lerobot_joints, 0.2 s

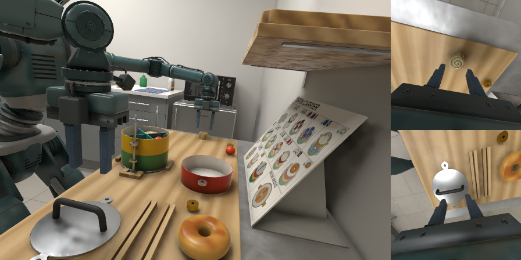R joints 115 61 -113 108 -79 85 -47, 434 -298 961, 0 1 -100, 100 1 0, 44. L joints 90 53 -96 72 101 -81 -72, 545 354 893, 1 -16 -99, 100 0 1, 50. Torso joints 352. Base. Camera 650 -600 1127, -14 96 -26, 98 18 11
{"right_j1.pos": 114.8, "right_j2.pos": 61.3, "right_j3.pos": -113.1, "right_j4.pos": 107.8, "right_j5.pos": -79.2, "right_j6.pos": 85.1, "right_j7.pos": -46.6, "right_grip.pos": 40, "left_j1.pos": 90.5, "left_j2.pos": 52.7, "left_j3.pos": -96.4, "left_j4.pos": 71.5, "left_j5.pos": 100.8, "left_j6.pos": -81.1, "left_j7.pos": -72.4, "left_grip.pos": 46, "t1.pos": 352.2, "forward.pos": 0.0, "left.pos": 0.0, "turn_left.pos": 0.0}

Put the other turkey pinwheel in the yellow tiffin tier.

{"right_j1.pos": 114.8, "right_j2.pos": 61.2, "right_j3.pos": -113.1, "right_j4.pos": 107.8, "right_j5.pos": -79.2, "right_j6.pos": 85.1, "right_j7.pos": -46.6, "right_grip.pos": 40, "left_j1.pos": 89.0, "left_j2.pos": 52.3, "left_j3.pos": -96.4, "left_j4.pos": 71.1, "left_j5.pos": 100.4, "left_j6.pos": -79.7, "left_j7.pos": -72.7, "left_grip.pos": 46, "t1.pos": 352.2, "forward.pos": 0.2, "left.pos": 0.0, "turn_left.pos": 0.0}
